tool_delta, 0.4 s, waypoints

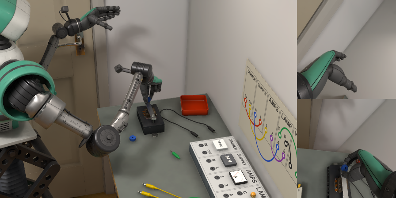R -7 1150 1660, 0 100 -2, 33 2 94, 18, tips 15 30 124, 23 63 126, 7 63 125, -10 41 57, -22 42 52. L -145 879 1840, 98 8 -20, -21 27 -94, 96, tips 15 12 123, 21 -106 124, 4 -106 125, -13 -107 122, -28 -104 102. Camera 1242, 0 57 82, 100 0 0

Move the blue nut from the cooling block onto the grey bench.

R500500499500500498486t501507498i499496499m500497499r500502499l500500499 L500500500500501500500
